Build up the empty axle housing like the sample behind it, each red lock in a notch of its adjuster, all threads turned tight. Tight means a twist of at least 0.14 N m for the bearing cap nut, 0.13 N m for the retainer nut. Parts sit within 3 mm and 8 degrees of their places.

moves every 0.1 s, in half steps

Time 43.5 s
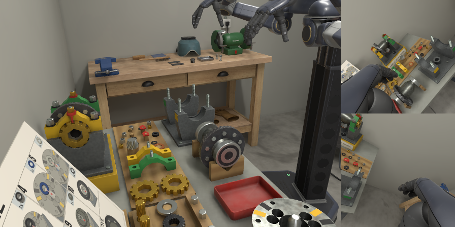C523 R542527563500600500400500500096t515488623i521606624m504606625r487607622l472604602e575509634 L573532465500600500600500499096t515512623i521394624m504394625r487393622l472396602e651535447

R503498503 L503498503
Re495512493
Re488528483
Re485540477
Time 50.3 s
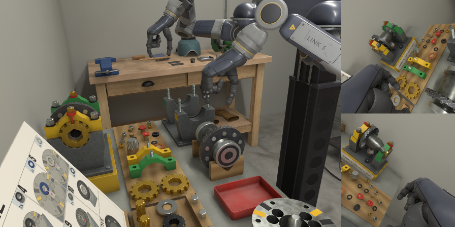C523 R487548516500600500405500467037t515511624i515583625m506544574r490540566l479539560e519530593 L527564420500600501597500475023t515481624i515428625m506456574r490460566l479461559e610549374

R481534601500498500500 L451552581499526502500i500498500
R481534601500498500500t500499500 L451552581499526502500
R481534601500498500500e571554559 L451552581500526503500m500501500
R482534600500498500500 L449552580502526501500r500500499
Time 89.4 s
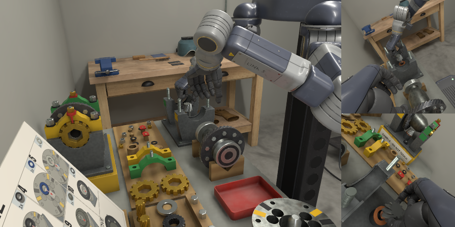C523 R513600509500600500412500452017t516524624i516568626m507545563r490543556l478542551e537577596 L528564431523596514530507405029t515475624i521431625m504431625r488430622l472428610e585553378

R502504501500502500500
R500512500
R500520500
R502524501
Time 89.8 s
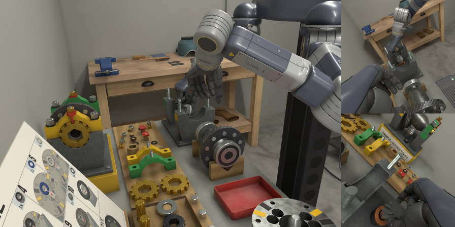C523 R512603509500600500412500452017t516524624i516568626m507545563r490543556l478542551e539578596 L528564431523596514530507405029t515475624i521431625m504431625r488430622l472428610e585553378

R503526500
R502526501
R502524501
R504522501
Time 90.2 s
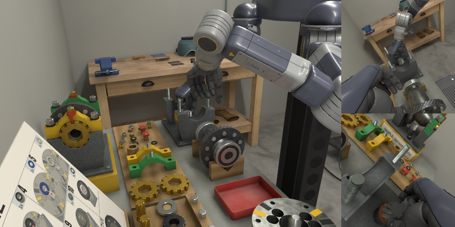C523 R512609509500600500412500452017t516524624i516568626m507545563r490543556l478542551e542580597 L528564431523596514530507405029t515475624i521431625m504431625r488430622l472428610e585553378

R503512503
hold
R502498501
hold
R502500501t500516496i501482495
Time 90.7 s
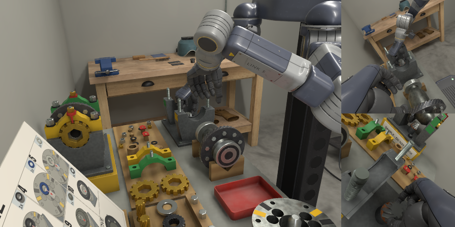C523 R513611509500600500412500452017t517524624i516569626m507545563r490543556l478542551e543581598 L528564430523596514530507405029t515475624i521431625m504431625r488430622l472428610e585553378

Rt500505499i500494499
Rt500499500i501501500
Rt500498500i501502500
Rt500497500i501503500
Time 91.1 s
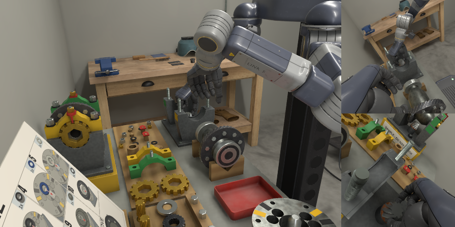C523 R513611509500600500412500453021t517522624i516571626m507545563r490543556l478542551e543581598 L528564431523596514530507405029t515475624i521431625m504431625r488430622l472428610e585553378

Rt500496500i500504500
Rt500495500i500505500m500499505r500498504l501498503
Rt499497500m500498507l500499503
Ri499502499m500499507r500498506l500499504
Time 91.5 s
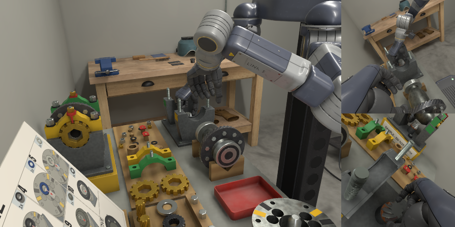C523 R513611509500600500412500453027t516518624i516576626m507543568r490541559l478541553e543581598 L528564431523596514530507405029t515475624i521431625m504431625r488430622l472428610e585553378

Rm500500506l500499502
Ri499500500r500500504l500500502
Rr500500502l500500502
Rr500500502
Rr500500502l500500502
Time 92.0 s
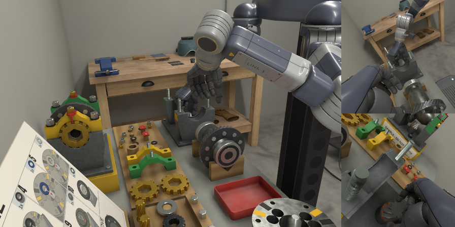C523 R513611509500600500412500453028t516517624i515576626m507543574r490541565l478540558e543581598 L528564431523596514530507405029t515475624i521431625m504431625r488430622l472428610e585553378

Rm500500501l501500501
Rl501500501
hold
Rl500499501
R500500500
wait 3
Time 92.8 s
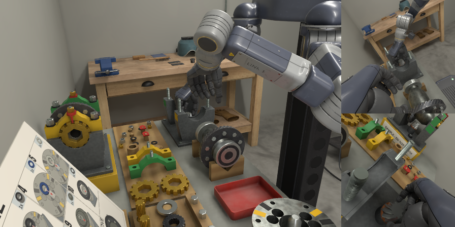C523 R512611509500600500412500453028t516517624i515576626m507543574r490541566l478539559e543581597 L528564431523596514530507405029t515475624i521431625m504431625r488430622l472428610e585553378

R502478501t499492500i500508500
R502456501500498500500t499483500i500517500e474484494
R502452501503486497500t499477500i500523499 L502500501
R501458498505472494500t501481500i501517499
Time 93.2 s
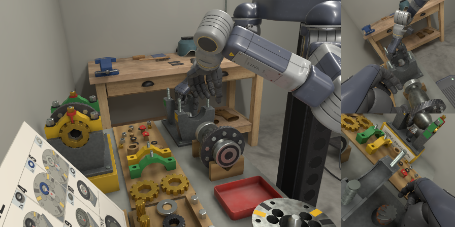C523 R512605509501600500413501451046t515505624i515590626m507543574r490541566l478539559e539577597 L528564431523596514530507405029t515475624i521431625m504431625r488430622l472428610e585553378

R501460498506466492500t501487498i501512498
R501458498506466492500
R503458497506464492500i500502499
R504458495509464492500
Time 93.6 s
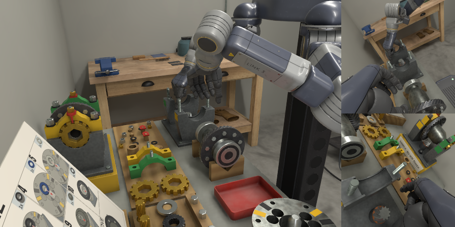C523 R512595508506600507431509428071t515488623i516605624m507543574r490541566l478539559e532569597 L528564431523596514530507405029t515475624i521431625m504431625r488430622l472428610e585553378

R504460495509464492500
R505460494508464494500
R506462492509464495500e464458483
R508462491511464496500e462456477
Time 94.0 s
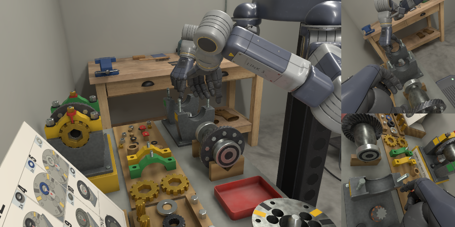C523 R513587507507599515451516415071t515488623i515605624m507543574r490541566l478539559e525560594 L528564431523596514530507405029t515475624i521431625m504431625r488430622l472428610e585553378

R509462486511466496500e462460471
R510462485510466498500
R511464483510464498500
R514466480510464498500
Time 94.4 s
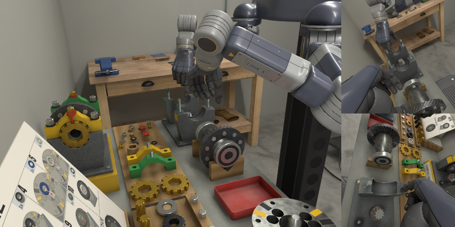C523 R515578504504597526479526406071t515488623i515605624m507543574r490541566l478539559e517552587 L528564431523596514530507405029t515475624i521431625m504431625r488430622l472428610e585553378

R515472476511466499500
R517476473511466499500
R520482470510464500500
R522488467512464502500
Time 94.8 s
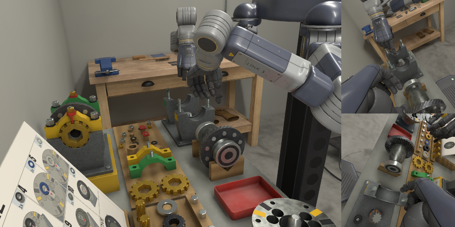C523 R517573499498594533502533406071t515488623i515605624m507543574r490541566l478539559e510545576 L528564431523596514530507405029t515475624i521431625m504431625r488430622l472428610e585553378

R524494465512464502500e478472445
R524500465510464503500e482478446
R524504468509466505500
R523508469509466505500
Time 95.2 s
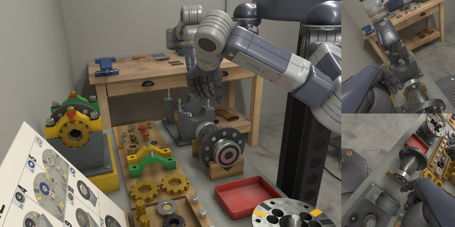C523 R521572491486591538527541413071t515488623i515605624m507543574r490541566l478539559e506540563 L528564430523596514530507405029t515475624i521431625m504431625r488430622l472428610e585553378

R523512469509464505500
R523514469509464505500
R523516469508466506500
R521518471508466506500
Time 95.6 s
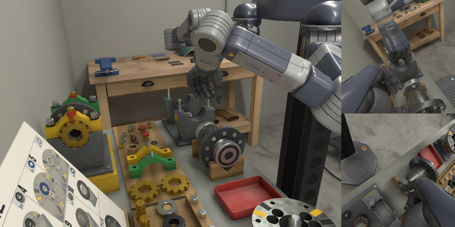C523 R526575483470587539549549428071t515488623i515605624m507543574r490541566l478539559e504539550 L528564430523596514530507405029t515475624i521431625m504431625r488430622l472428610e585553378

R521518471506464508500e502490447
R522518474506464508500
R522520474506464508500
R520522475505464509500
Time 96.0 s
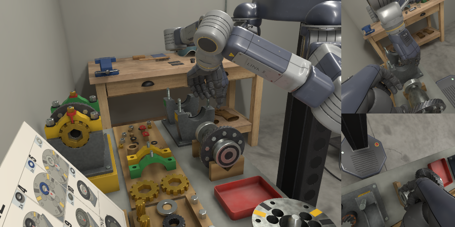C523 R530580476455583533563556447071t515488623i515605624m507543574r490541566l478539559e505538539 L528564430523596514530507405029t515475624i521431625m504431625r488430622l472428610e585553378

R520522475505464509500
R520522475505464509500
R520522475504466511500
R519522477502466510500e508496468
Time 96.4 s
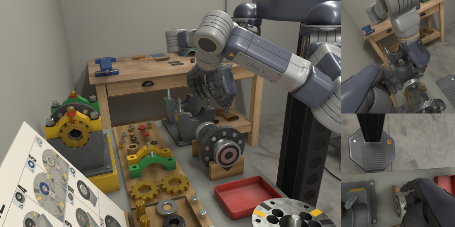C523 R533585470441577523570563468071t515488623i515605624m507543574r490541566l478539559e507538529 L528564430523596514530507405029t515475624i521431625m504431625r488430622l472428610e585553378

R519522477502464510500
R519524480501464511500
R519524480500464510500
R518524478500464510500
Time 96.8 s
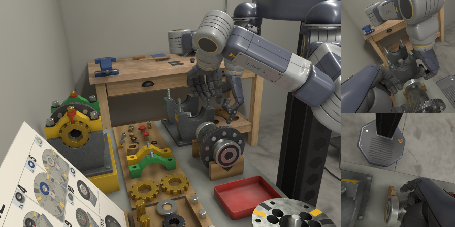C523 R537590464431572506571569488071t515488623i515605624m507543574r490541566l478539559e509538522 L528564430523596514530507405029t515475624i521431625m504431625r488430622l472428610e586553378

R518524478498464512500
R518524478498464512500
R518524478498464512500e508502481
R517524480498466509500e508500484
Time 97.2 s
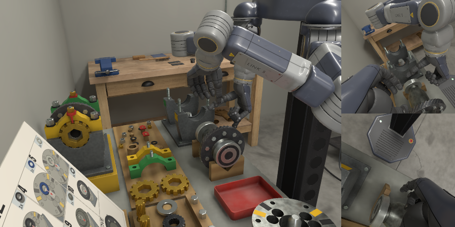C523 R540595457426566486565575507071t515488623i515605624m507543574r490541566l478539559e511539516 L528564430523596514530507405029t515475624i521431625m504431625r488430622l472428610e585553378

R516520484496470507500e506500487
R513518487496476507500
R508508494499486504500
hold
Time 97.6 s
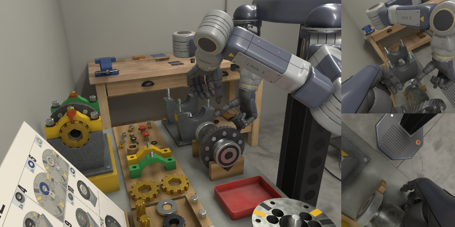C523 R542599453427562472559579517071t515488623i515605624m507543574r490541566l478539559e513539514 L528564430523596514530507405029t515475624i521431625m504431625r488430622l472428610e585553378

R500500503
hold
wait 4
Ri501500500m499500507r500499502l501500501
Ri503500501m498510530r500497518l501497511
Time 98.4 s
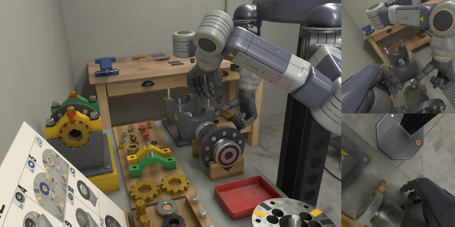C523 R542599453427562472559579517071t515488623i516605624m506543576r490540566l478539559e513539514 L528564430523596514530507405029t515475624i521431625m504431625r488430622l472428610e585554378

Ri505500500m498538546r498516545l500505533
Rm498559538r496555551l496534546
Ri502501500m499550517r498559534l492564529
Rm500523502r500546508l493552509
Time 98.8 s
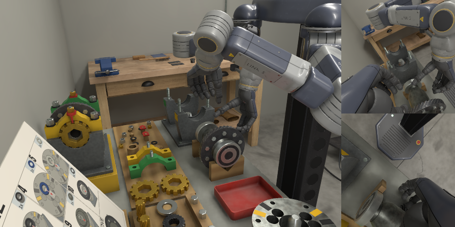C523 R542599453427562472559579517095t515488623i520605624m504590625r487574621l477559605e513539514 L528564430523596514530507405029t515475624i521431625m504431625r488430622l472428610e585554378

Rm500509500r501520498l498528495
Rr500510498l500510495
Rr500504499l500506497
hold
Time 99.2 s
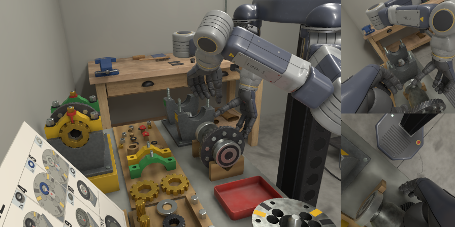C523 R542599453427562472559579517096t515488623i521606624m504606626r488607622l472602604e513539514 L528564430523596514530507405029t515475624i521431625m504431625r488430622l472428610e585554378

hold
hold
hold
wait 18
R487512497499498502500 L507518504
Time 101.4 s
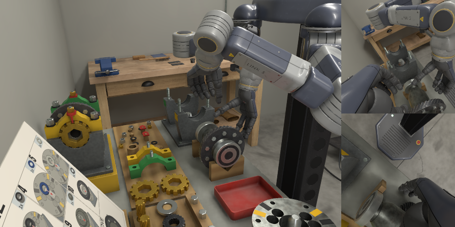C523 R542599453427562471559579517096t515488623i521606624m504606626r488607622l472604602e513539514 L528564430523596514530507405029t515475624i521431625m504431625r488430622l472428610e585554378

R472522490 L515540504
R469526487 L515552504
R473524488 L516556506
R474522491 L519560505e530536504
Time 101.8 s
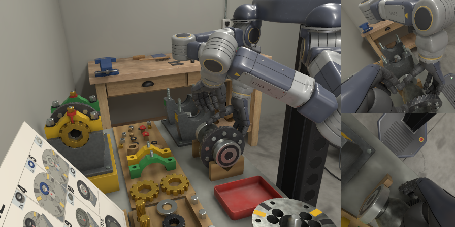C523 R535605450427561471559579518096t515488623i521606624m504606626r488607622l472604602e512542516 L531576431523596514530507405029t515475624i521431625m504431625r488430622l472428610e590562379

R474522491 L519558505e529532506
R474522491 L516548506e523530506
R474522491 L511540506e518526507
R475522492 L509536508e515522507
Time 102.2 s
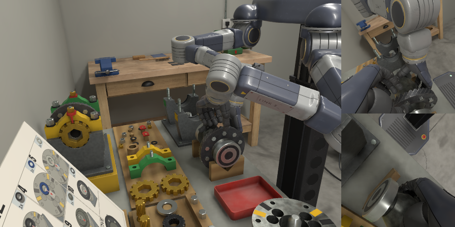C523 R529610448426561471559579517096t515488623i521606624m504606626r488607622l472604602e511545517 L534587432523596514530507405029t515475624i521431625m504431625r488430622l472428610e595568380

R478518492 L509534508
R487510497 L511532506
L508526506
L506516505
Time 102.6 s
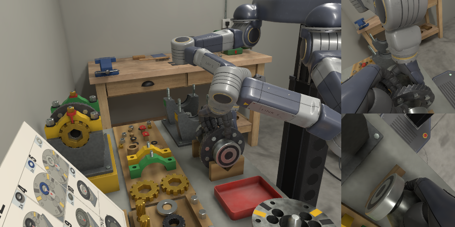C523 R526612447427561471559579518096t515488623i521606624m504606626r488607622l472604602e511546518 L536594433523596514530507405029t515475624i521431625m504431625r488430622l472428610e598573382

hold
hold
L500498503
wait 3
Lt501489500i500506500m500507501r499507501l499510500
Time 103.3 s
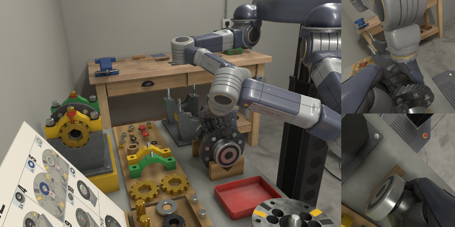C523 R526612447427561471559579518096t515488623i521606624m504606626r488607622l472604602e511546518 L536594433523596514530507405029t515475624i521431625m504431625r488430622l472429610e598573382

Lt503478496i501513496m500512495r499513496l500512499
Lt504472491i501513496m500512495r500513496l501512498
Lt505472487i500513495m501512494r501512495l503511497
Lt504471485i499512495m501512494r502512495l503511497
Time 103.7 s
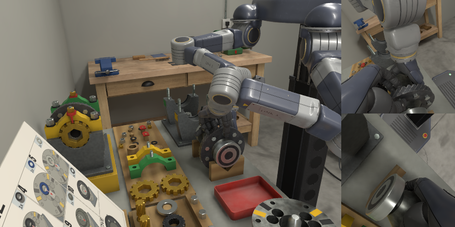C523 R526612447427561471559579517096t515488623i521606624m504606626r488607622l472604602e511546518 L536594433523596514529507405010t517464623i523439624m504439624r486439620l472439609e598573382

Li499512495
Lm500512494l503511497
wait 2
Lr501509496
Rt503517502i501499500m500490500r500494501l501492504
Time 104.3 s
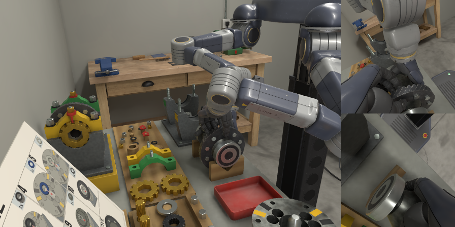C523 R526612447427561471559579517096t515488623i521606624m504606626r488607622l472604602e511546518 L536594433523596514528507404010t517465623i523440623m504440623r487440620l472441609e598573382

Rt504526503i501490503m500486501r499486503l498490505
Rt503529503i502486504m499486501r497486503l499498501
Rt502528500i503486503m499486500r496486502l500501500
Rt500527499i502486502m500486499r498486501l499497501
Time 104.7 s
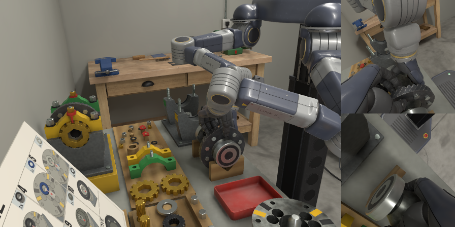C523 R527612447426561470558579518071t519507626i522595627m503591627r485593625l471599605e511546517 L536594433523596514528507404010t517465623i523440623m504440623r487440620l472441609e598573382

Rt499527498i502486501m500487498r500486500l497488505
Rt497526498i501486501m500487498r500486499
Ri500486500m500487497r500486499
Ri498486500m501487497r501486499l501493503
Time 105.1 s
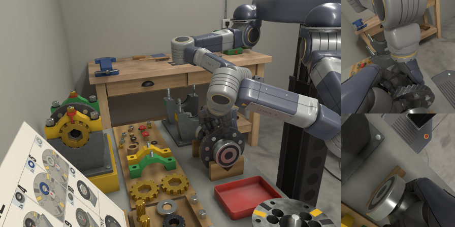C523 R526612448426561470558579519057t520509626i526582628m502581626r483582625l468595607e511546517 L536594433523596514528507404010t517465623i523440623m504440623r487440620l472441609e598573382

Ri497486499l502494502
Ri496486499
Ri495486499m501490498
R500498497497504497500
R501496496
R501492496493504496500
R502488494490504497500l503492503 L504494498
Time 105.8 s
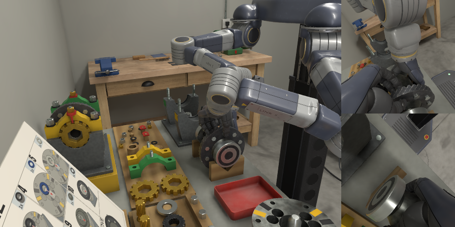C523 R527612448427561470558579520057t520508626i523579628m502580626r483581625l468595607e511546518 L536594433523596514528507404010t517465623i523440623m504440623r487440620l472441609e598573382

R502482494488506495500 L503494500
R504476493487506494500 L503492500
R506470492485504493500 L503488500
R506464492485504493500 L503484503
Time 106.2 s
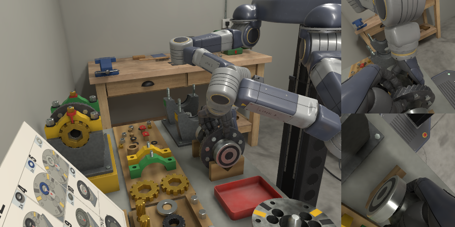C523 R527612447427561468559579516056t519510626i523580628m503581627r483583625l468596607e510546520 L535594433524596513528507404010t517466623i523440623m504440623r487441619l472441609e598573382

R505458494 L503476505
R505452497 L505470509500496503500
R504448498 L505466509
R504448498e494476511 L505458509l503508497
